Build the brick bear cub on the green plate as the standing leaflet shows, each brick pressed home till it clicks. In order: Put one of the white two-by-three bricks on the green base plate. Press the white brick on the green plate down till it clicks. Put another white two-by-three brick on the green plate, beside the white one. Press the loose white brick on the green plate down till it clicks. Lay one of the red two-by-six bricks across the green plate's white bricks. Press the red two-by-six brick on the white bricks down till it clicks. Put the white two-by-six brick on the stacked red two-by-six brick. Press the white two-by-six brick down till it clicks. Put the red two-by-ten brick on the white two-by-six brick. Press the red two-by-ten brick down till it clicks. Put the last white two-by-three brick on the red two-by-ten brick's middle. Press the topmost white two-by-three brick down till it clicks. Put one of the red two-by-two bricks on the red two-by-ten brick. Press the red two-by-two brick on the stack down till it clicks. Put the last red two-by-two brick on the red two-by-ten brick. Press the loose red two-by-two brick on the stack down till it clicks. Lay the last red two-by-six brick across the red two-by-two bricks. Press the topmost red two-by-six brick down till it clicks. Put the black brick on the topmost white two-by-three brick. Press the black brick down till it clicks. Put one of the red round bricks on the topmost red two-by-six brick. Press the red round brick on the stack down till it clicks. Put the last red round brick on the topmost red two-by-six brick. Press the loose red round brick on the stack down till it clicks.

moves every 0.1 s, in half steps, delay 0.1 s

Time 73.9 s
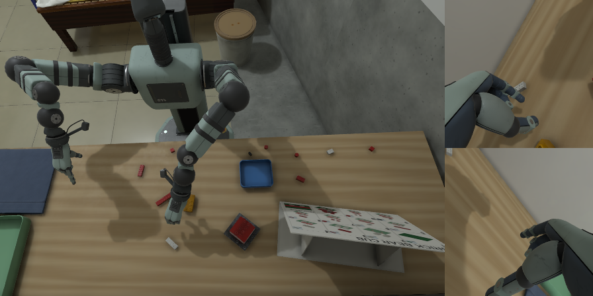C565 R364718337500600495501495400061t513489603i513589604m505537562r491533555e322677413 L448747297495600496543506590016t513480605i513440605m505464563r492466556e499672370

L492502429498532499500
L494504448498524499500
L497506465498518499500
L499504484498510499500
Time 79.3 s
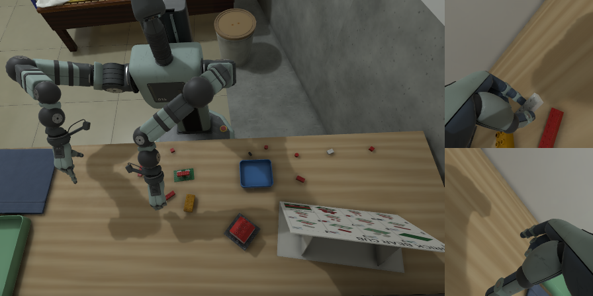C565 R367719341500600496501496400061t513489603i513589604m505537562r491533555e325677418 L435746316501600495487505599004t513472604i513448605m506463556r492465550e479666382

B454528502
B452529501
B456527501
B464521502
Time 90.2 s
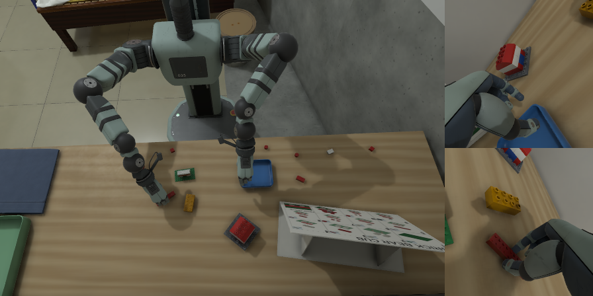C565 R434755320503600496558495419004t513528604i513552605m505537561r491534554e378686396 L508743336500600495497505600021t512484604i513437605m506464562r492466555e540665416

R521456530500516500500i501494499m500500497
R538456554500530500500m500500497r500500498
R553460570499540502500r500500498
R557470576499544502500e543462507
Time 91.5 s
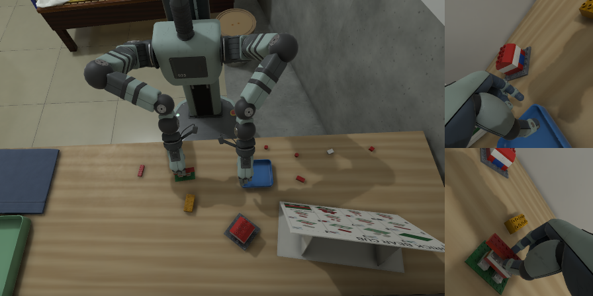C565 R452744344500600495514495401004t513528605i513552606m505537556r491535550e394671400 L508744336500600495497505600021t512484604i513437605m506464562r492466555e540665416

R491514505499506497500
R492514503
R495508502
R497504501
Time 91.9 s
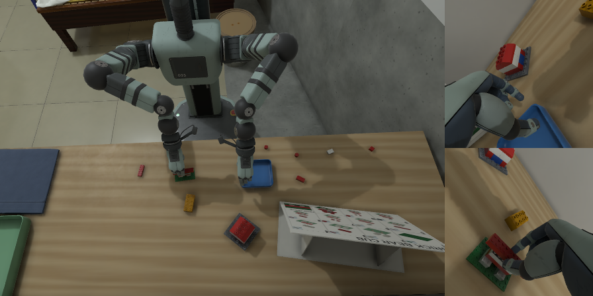C565 R451746344501600495511495401004t513528605i513552606m505537556r491535550e394672400 L508743336500600495497505600021t512484604i513437605m506464562r492466555e540665416

R499504502
hold
hold
R498498504
R498494504
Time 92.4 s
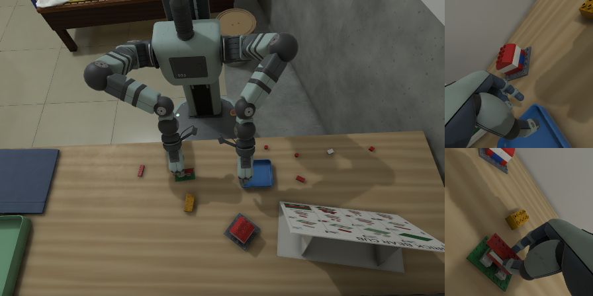C565 R451747344501600495511495401004t513528605i513552606m505537556r491535550e393672400 L508743337500600495497505600021t512484604i513437605m506464562r492466555e540665416

hold
R499498502
R499502502
R499504502
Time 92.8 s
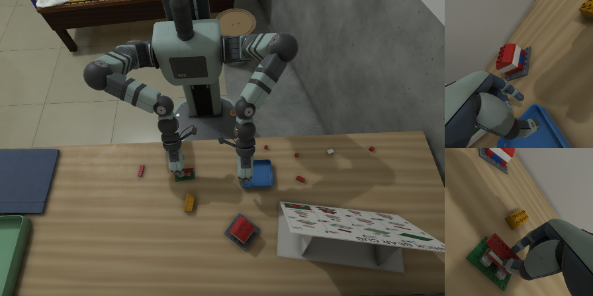C565 R451747345501600495511495401004t513528605i513552606m505537556r491535550e393672400 L508743336500600495497505600021t512484604i513437605m506464562r492466555e540665416

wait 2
Rt501505499i500495499
R499498502t500502500i500498500
Rt500499500i500501500
R499496502
R499494502t500499500i500501500
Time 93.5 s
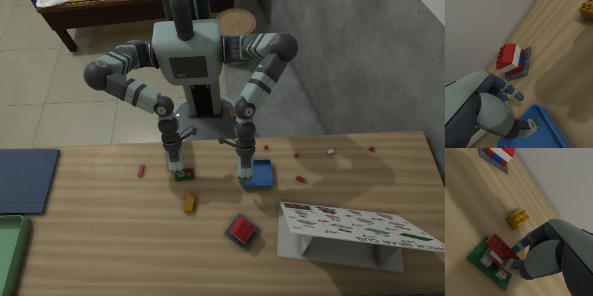C565 R451747345501600495511495401005t512527605i513553606m505537556r491535550e393672400 L508743336500600495497505600021t512484604i513437605m506464562r492466555e540665416

R499490502t500499500i500501500
R498486495506500496500t500497500i500503500
R499484484514500494500t500493500i500506500m500500502r500499502
R501490470515500492500t500490500i500509500m500500504r500499504
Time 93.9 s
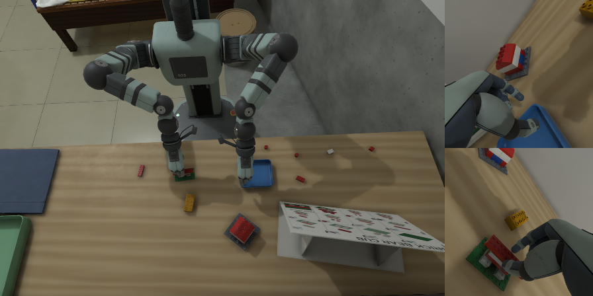C565 R451745344502600497511496401007t512526605i513555606m505537556r491535550e393671400 L508743337500600495497505600021t512484604i513437605m506464562r492466555e540665416

R503498461512500493500i500506500m500500504r500499504
R501500474m500500504r500500503
Rr500500502
hold
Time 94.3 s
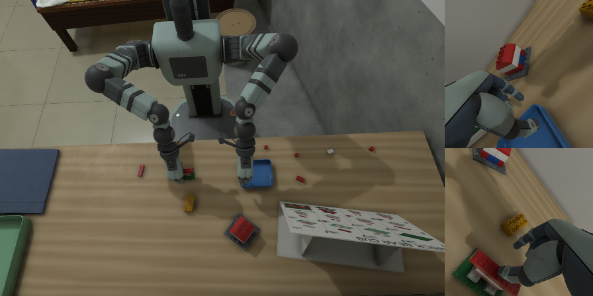C565 R451744338506600506511505401020t512517605i513562606m505537560r491534554e394674398 L508744336500600495497505600021t512484604i513437605m506464562r492466555e540665416

hold
R499504502
R499510502
R498518504
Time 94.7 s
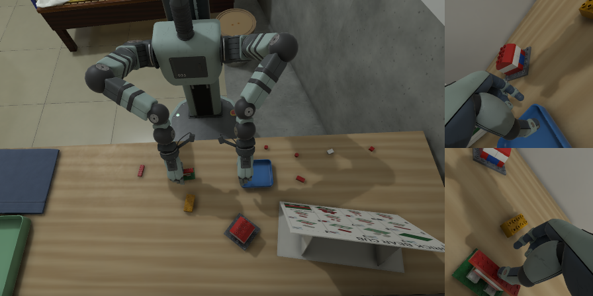C565 R451745338506600505511505401021t512516605i513563606m505537562r491534555e394674398 L508743336500600495497505600021t512484604i513437605m506464562r492466555e540665416

R496526505
R492538507t501500499
R492546507499500502500
R491546505487502500500
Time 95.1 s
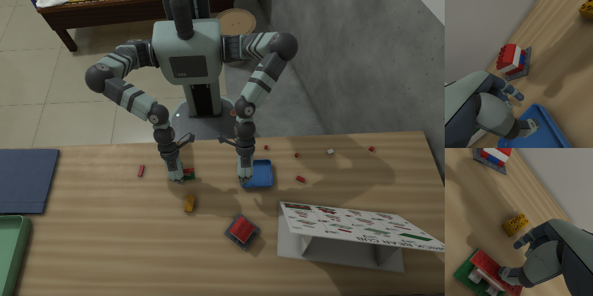C565 R451745338507600505511504401020t512517604i513563606m505537562r491534555e393675398 L508743337500600494497506600021t512484604i513437605m506464562r492466555e540665416

R491544505474502499500t501499501e479522492
R493544505480500499500t501499502
Rt501499503
R494546499496500503500t500497504
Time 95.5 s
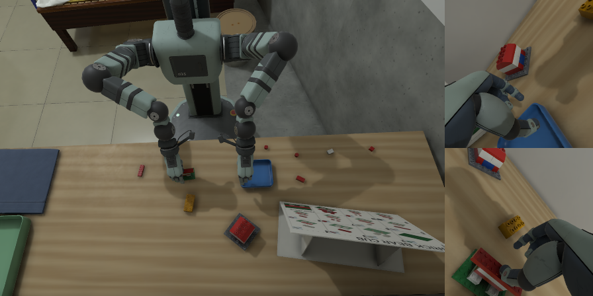C565 R451745339509599493510492401018t513519602i513563606m505537562r491534555e390675398 L508743337500600494497506600021t512484604i513437605m506464562r492466555e540665416

Rt500495504
hold
R494546499t500493503 L500502496t500501500
R495536497 L512502499500492500500
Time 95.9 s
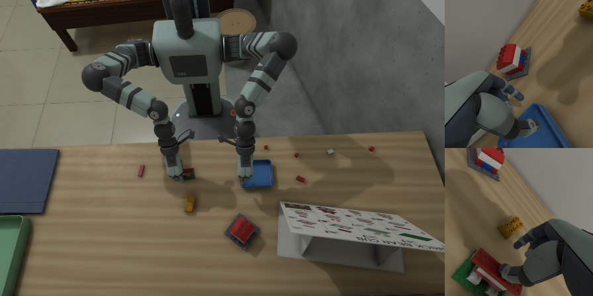C565 R451745339509599492510491401017t513520604i513563606m505537562r491534555e390675398 L508743337500600494497506600021t512484604i513437605m506464562r492466555e540665416

R498522495t499492502 L527504504500482500500
R500512496t499491501 L547502514500472500500
R501504498 L565500522500462500500e516496512
R499496502 L576498528500454500500e514498511
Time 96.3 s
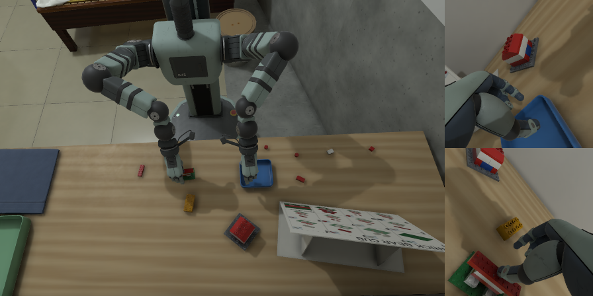C565 R451744337508599493510492401021t513516606i513563606m505537562r491534555e391674399 L514744338500600495485505599022t512485604i513437605m506464562r492466555e541665417

R497490505t499496500 L579498529500450500500e509496509
R491484514498494499500 L580498532500450500500e505496507
R481482522500486500500t500502499 L578500531501450498500e505498503
R462488537499474502500t500504499 L579500529501450498500
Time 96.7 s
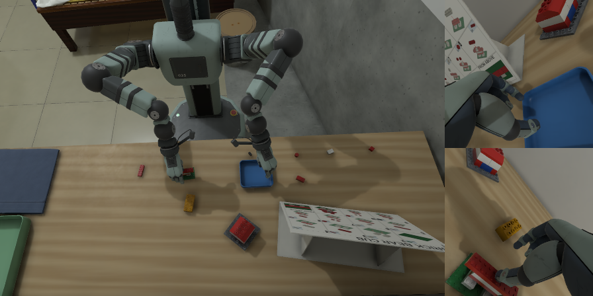C565 R451743338508599492512491401026t512511606i513563606m505537562r491534555e390673399 L531744344501600495452505587022t512485604i513437605m506464562r492466555e544664420

R445496554499464502500t501504499 L579500529498450499500
R435500566501456503500t500503499 L579500529498452499500
R432502572501452503500 L579500529501452498500
R432502572501450503500e389536555 L581502530501450498500
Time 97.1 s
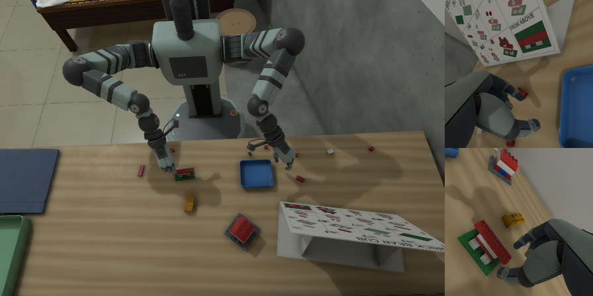C565 R441742349508600494536492407022t513515605i513563606m505537562r491534555e372673406 L548745350503600496424505564022t512485604i513437605m506464562r492466555e546664421

R431502569501450503500e398544560 L579504529500450500500e496508489
R431502569500450504500 L579502529500450500500e486500489
R432502572500452504500 L581500530500450500500e478498485
R433502570498452504500 L580500528498452499500e482504482
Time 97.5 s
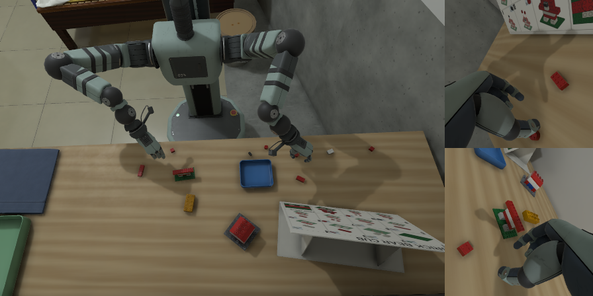C565 R426742364507600497567493426021t513516604i513563606m505537562r491534555e350681420 L565745356504600498405504532022t512485604i513437605m506464562r492466555e546665420

R434502568498454504500 L582502528498452499500e484512477
R443502559499458502500 L580502528500452500500
R453502551501464503500 L576502528500454500500e494526471
R464502538501474503500 L567504523500458500500e491526469
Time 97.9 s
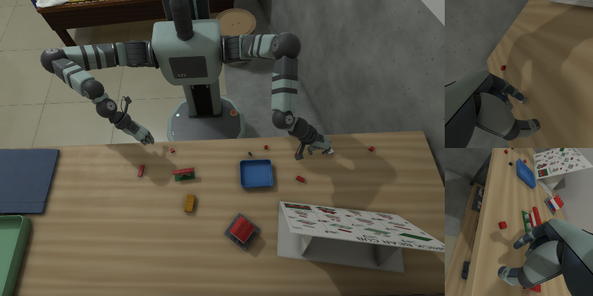C565 R413743378506600498588494452021t513516604i513563606m505537562r491534555e337691435 L583746362504600500400504496022t512485604i513437605m506464562r492466555e543667417

R474500527499482502500 L553504519501464498500e492528470
R485500517499490502500 L536506513501472498500e493530472
L522510509500482500500e493522479
L511506505498490499500
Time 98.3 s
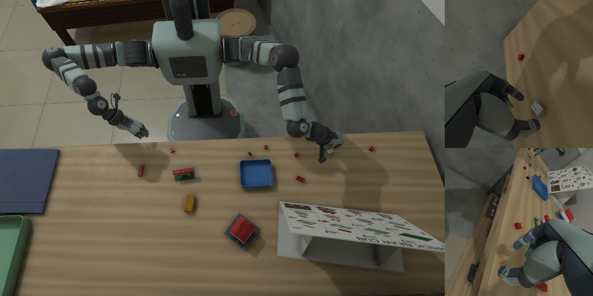C565 R407743384505600498594495466021t513516604i513563606m505537562r491534555e334695440 L595747366504600502405505468022t512485604i513437605m506464562r492466555e542673410

hold
L498500504500500500500
hold
L501500503
L503506504500498500500
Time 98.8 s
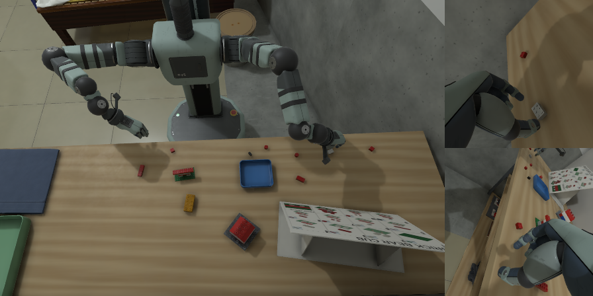C565 R407743384505600498594495466021t513516604i513563606m505537562r491534555e334695440 L596748367505600501406505465022t512485604i513437605m506464562r492466555e542673410

L506516505500496500500
L508524506500496500500
L508526506500496500500
L505526507
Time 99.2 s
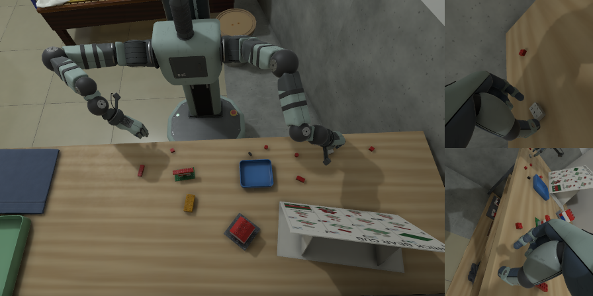C565 R407743384505600498594495466021t513516604i513563606m505537562r491534555e334695440 L597751367505600502407505463022t512485604i513437605m506464562r492466555e542675409

L502522505
L500516504
L499512502
hold
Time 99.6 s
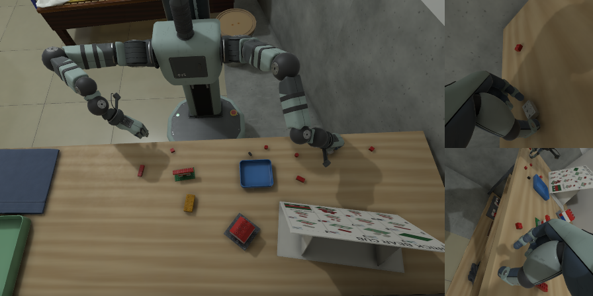C565 R407743384505600498594495466021t513516604i513563606m505537562r491534555e334695440 L598756368504600502408505462022t512485604i513437605m506464562r492466555e544677408

hold
hold
L501500503
L501502503
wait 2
Lt500497500i499502500
L502500501t501496500i500503500
Lt500494500i500505500m500500498r500500498
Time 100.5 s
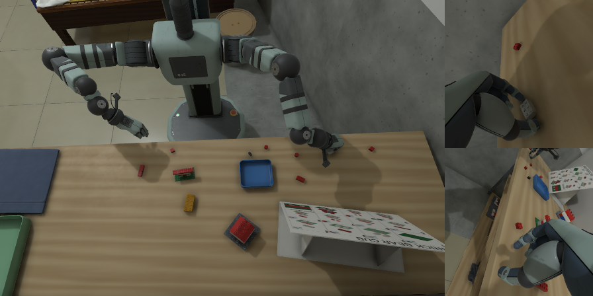C565 R407743384505600498594495466021t513516604i513563606m505537562r491534555e334695440 L598756368504600502408505462021t512484604i513438605m506464562r492466555e544678408

Lt501494499i501505499m500500497
Lt500494499i500505499r500500497
Lt500495499i500504499m500500497
Lm500500497r500500498
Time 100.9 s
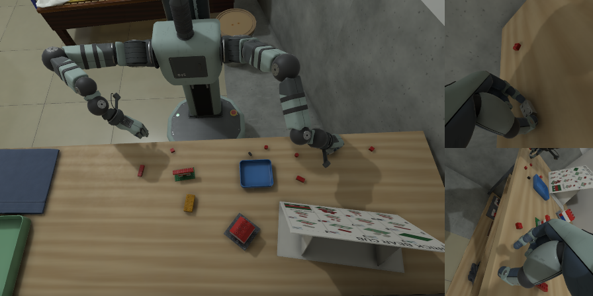C565 R407743384505600498594495466021t513516604i513563606m505537562r491534555e334695440 L598757368504600502408505462012t513478604i513443604m506464559r492466553e544678408

L499494502r500500498
L497480501m500499498r500499498
L491464500500502500500t500497500i500503500
L459462498500514500500
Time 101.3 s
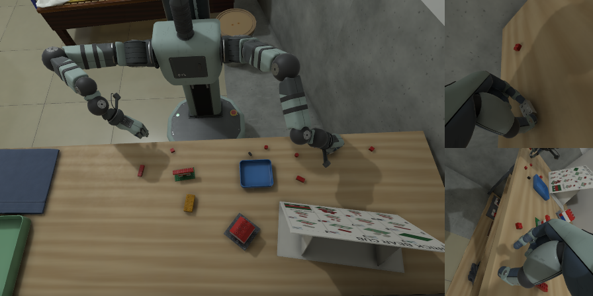C565 R407743384505600498594495466021t513516604i513563606m505537562r491534555e334695440 L598754368504600502407505462012t513478604i513444604m506463556r492466550e543676408

L424468492500526500500
L401478488500532500500t500496499i501504499
L393486486500534500500i501505499
L392492485500536500500
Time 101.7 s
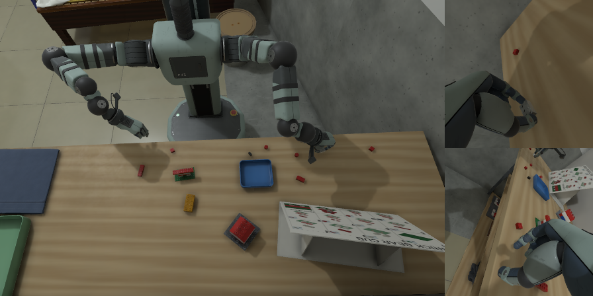C565 R407743384505600498594495466021t513516604i513563606m505537562r491534555e334695440 L584749366505600501403505478012t513477604i513444605m506463556r492465550e539668412

L392494485500538500500
L393494486500538500500
L392492485500536500500
L392492485502536501500
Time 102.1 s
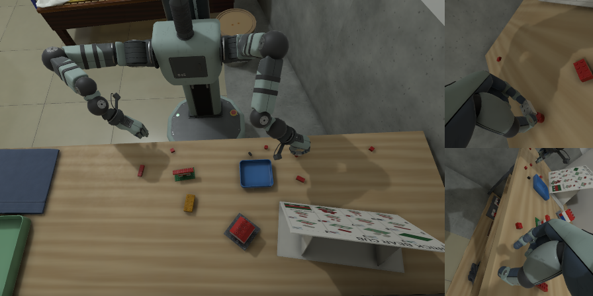C565 R407743384505600498594495466021t513516604i513563606m505537562r491534555e334695440 L561747362505600500400505505011t513477604i513444605m506463556r492465550e532661415

L392494485502536501500
L392494485499538502500
L393492486499538502500
L393492486500536500500e461494499
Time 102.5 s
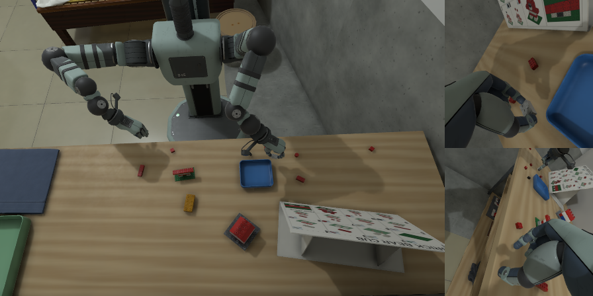C565 R407743384505600498594495466021t513516604i513563606m505537562r491534555e334695440 L537746358505600498405505532011t513477604i513444605m506463556r492465550e522657416

L392494485502536501500e459498498
L394494484501536503500
L394492484499536502500
L393492486500538500500
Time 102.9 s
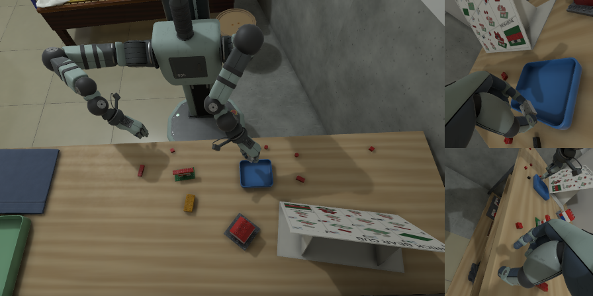C565 R407744384505600498594495466021t513516604i513563606m505537562r491534555e334695440 L514744355504600497417505556011t513477604i513444605m506463556r492465550e512656416

L392492485500538500500
L393492486499536502500
L393494486499536502500
L393494486502538501500
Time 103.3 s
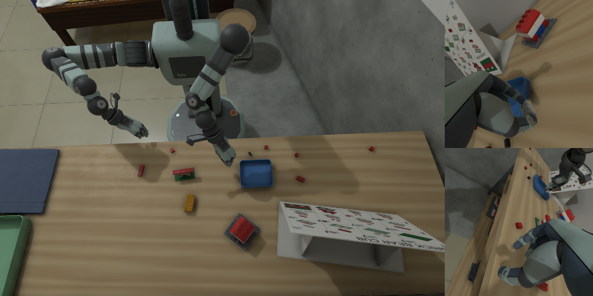C565 R407743384505600498594495466021t513516604i513563606m505537562r491534555e334695440 L488742351503600496438505578011t513477604i513445605m506463556r492465550e499656417

L393494486500538500500
L395494487499536502500
L398494486499536502500
L412498489500536500500
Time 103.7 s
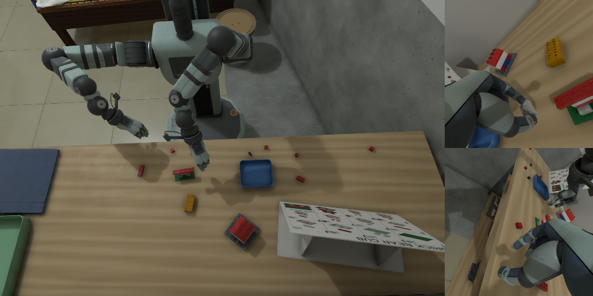C565 R407743384505600498594495466021t513516604i513563606m505537562r491534555e334695440 L467741348502600495459505591011t513477604i513445605m506463556r492465550e492658417

L428502492500532500500
L456508494499526502500
L479512499499520502500
L496508500500512500500
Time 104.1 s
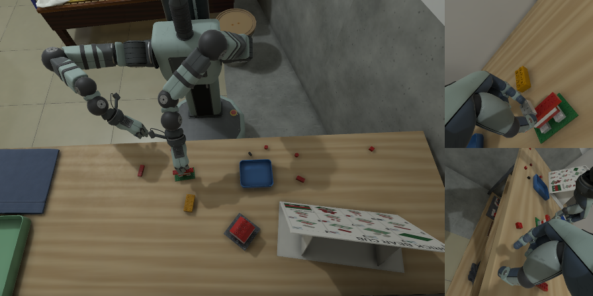C565 R407743384505600498594495466021t513516604i513563606m505537562r491534555e334695440 L451742345501600495482505598011t513477604i513445605m506463556r492465550e486660416

hold
L502500501
L501500503499500502500
hold
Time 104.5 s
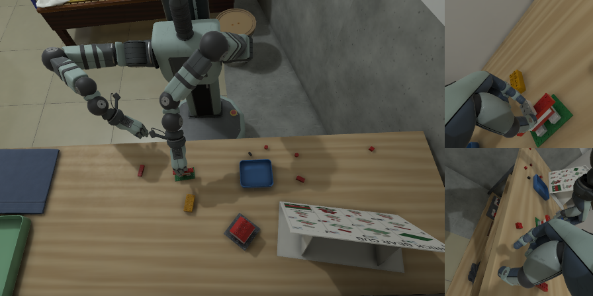C565 R407743384505600498594495466021t513516604i513563606m505537562r491534555e334695440 L450743345501600495487505599011t513477604i513445605m506463556r492465550e487661415

hold
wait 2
L504498502t501495499
hold
L504498502
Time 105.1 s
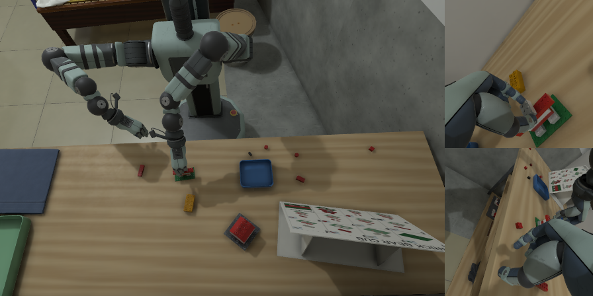C565 R407743384505600498594495466021t513516604i513563606m505537562r491534555e334695440 L450743345501600495487505599011t513477604i513445605m506463556r492465550e487661415

hold
hold
L508502506
L514506509
L513508506
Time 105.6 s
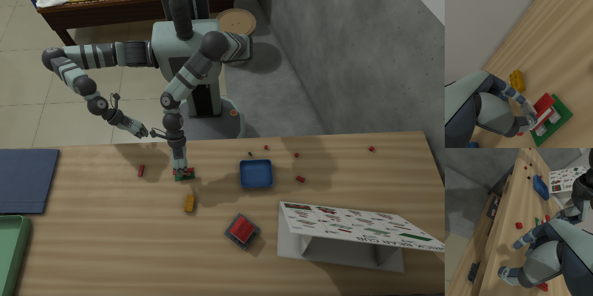C565 R407743384505600498594495466021t513516604i513563606m505537562r491534555e334695440 L451743346501600495487505599011t513477604i513444605m506463556r492465550e488660415

L505506503
L501504503
L501504503
hold
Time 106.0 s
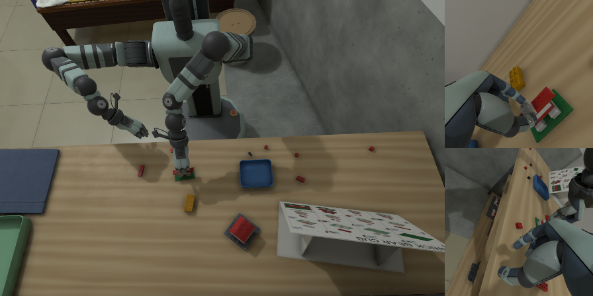C565 R407743384505600498594495466021t513516604i513563606m505537562r491534555e334695440 L452745346501600495487505599011t513477604i513444605m506463556r492465550e489660415

hold
L501498503
L501494503
hold
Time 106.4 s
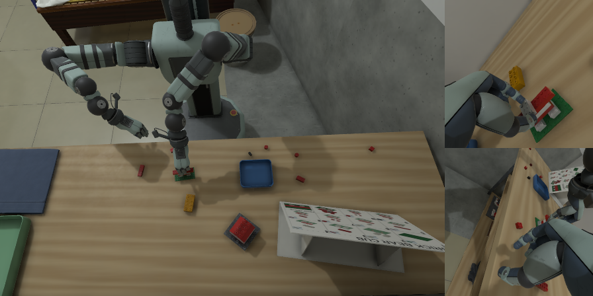C565 R407744384505600498594495466021t513516604i513563606m505537562r491534555e334695440 L452745346501600495487505599011t513477604i513444605m506463556r492465550e489660415

L499498502
L500502504
hold
L502500501
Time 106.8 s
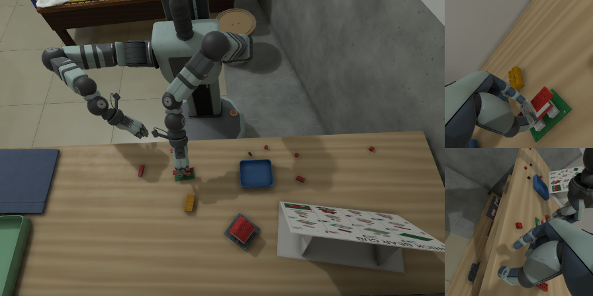C565 R407743384505600498594495466021t513516604i513563606m505537562r491534555e334695440 L452745346501600495487505599011t513477604i513444605m506463556r492465550e488660415

L502500501
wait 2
Lt500498500i500502500
L501498503t500501500i500501500
Li500499500
L502496501t500501500
L504494502t500501500i500499500
L502488501502500501500t500501500i500498500
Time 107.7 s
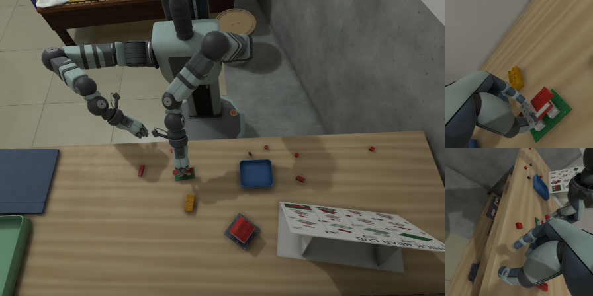C565 R407743384505600498594495466021t513516604i513563606m505537562r491534555e334695440 L452745346501600495487505599013t513479604i513443605m506463556r492465550e488660415

L503486493506500505500t500503500i500497500
L506486483511500510500t500504500i500497500m500500502r500500502
L511494468513500511500i500497500m500501504r500501503
L512498457511500510500t500503500m500500505r500501504
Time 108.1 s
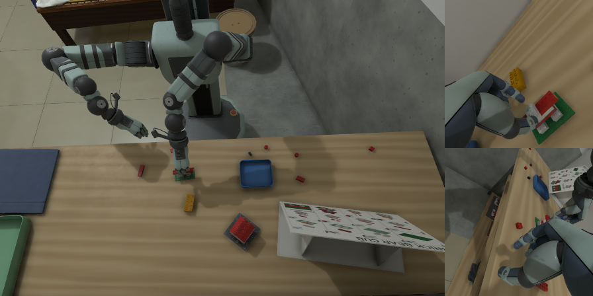C565 R407743384505600498594495466021t513516604i513563606m505537562r491534555e334695440 L452742344496600500487499599018t513482604i513440605m506463557r492465551e492661413

L508500470i500498500m500500504r500501503
Lm500500503r500500503
hold
hold
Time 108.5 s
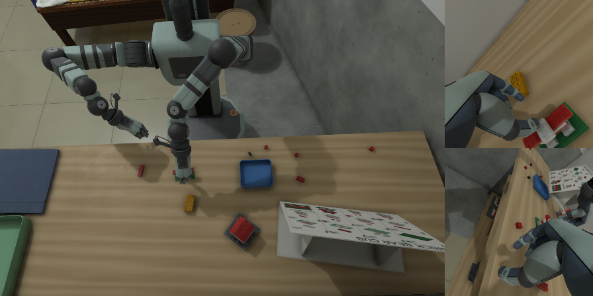C565 R407744384505600498594495466021t513516604i513563606m505537562r491534555e334695440 L454742338493600504487495599020t513484604i513438605m506463562r492466555e493663411

hold
hold
L502502501
L501506503
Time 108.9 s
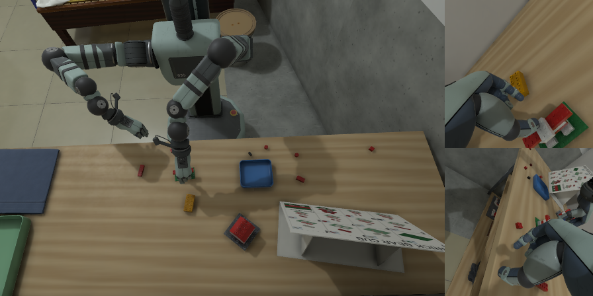C565 R407743384505600498594495466021t513516604i513563606m505537562r491534555e334695440 L454742339493600504487495599020t513484604i513438605m506463562r492466556e493663411

L502512505499500502500
L504518506
L504524506
L504530506t500501501
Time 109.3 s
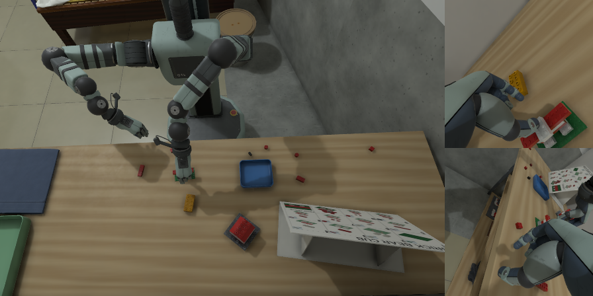C565 R407743384505600498594495466021t513516604i513563606m505537562r491534555e334695440 L454743339492600503487496599020t513483604i513438605m506463562r492466556e494663410

L503530508490500497500t500502501
L505528509480500495500
L503530508485500495500t499502502
hold
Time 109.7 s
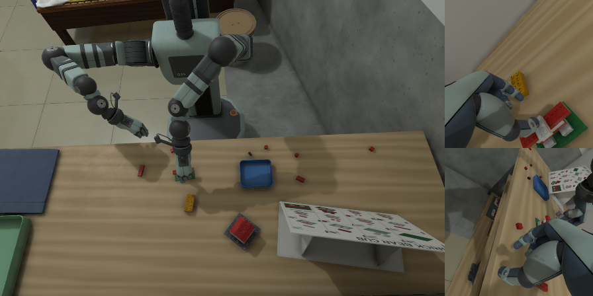C565 R407743384505600498594495466021t513516604i513563606m505537562r491534555e334694440 L454743339493600495486504599019t514482603i513438605m506463562r492466556e493662412

Lt499504502
Lt499504502
L505532503t499505502
L504524502
L503516499499500497500t498506501
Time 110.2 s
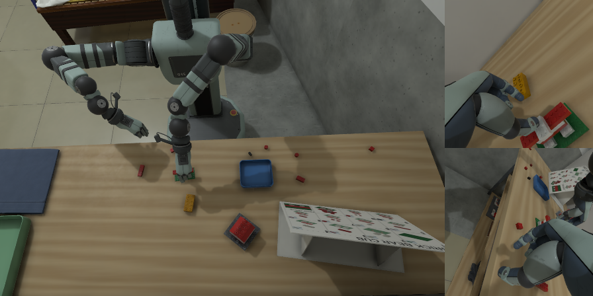C565 R407743384505600498594495466021t513516604i513563606m505537562r491534555e334695440 L454743339493600494486505599019t513482605i513438605m506463562r492466556e493662412

L501508498t498506501
L500502500
L501496503
R501498503500498500500 L505490504t500497500
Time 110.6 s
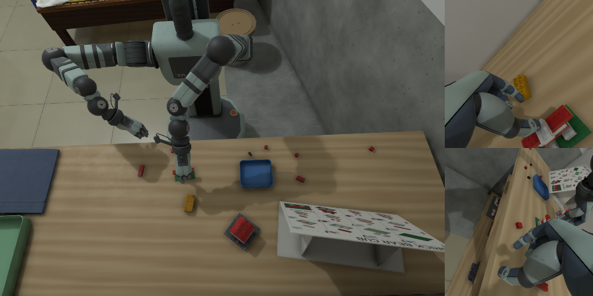C565 R407744384505600498594495466021t513516604i513563606m505537562r491534555e334695440 L453743338494600494486505599022t512485605i513438605m506463562r492466556e492662412

L515484505t500494499i500501500e513494500
L532484507498496499500t501489498i500504500m500500499r500500499
L561490512500494500500t501490498i501505500m500500497r500500497
L586496515500492500500t500500499i500501500m500500501r500501500
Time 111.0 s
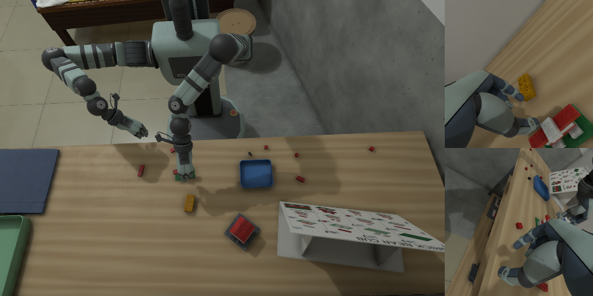C565 R407743384505600499594495466021t513516604i513563606m505537562r491534555e334695440 L457740339494600493485506599017t512481605i513439605m506463562r492466555e495660413

L600500517500490500500t500503500i499500500r500500501
L606502520501490498500
L608502519501490498500
R501498503 L610502520501490498500
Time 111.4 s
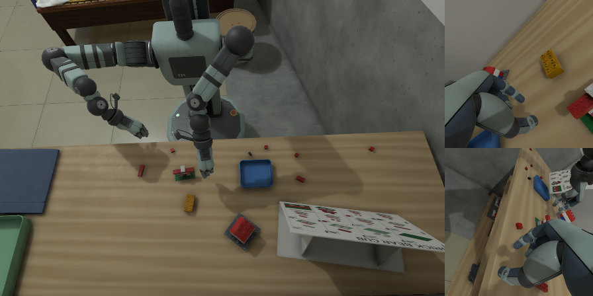C565 R407743384505600499594495466021t513516604i513563606m505537562r491534555e334695440 L476740343495600493479505598015t513480604i512441605m506464563r492466555e508656416

L610502520501490498500
L610504520499490497500
L608504519498488499500
L608502521500488500500e572506526
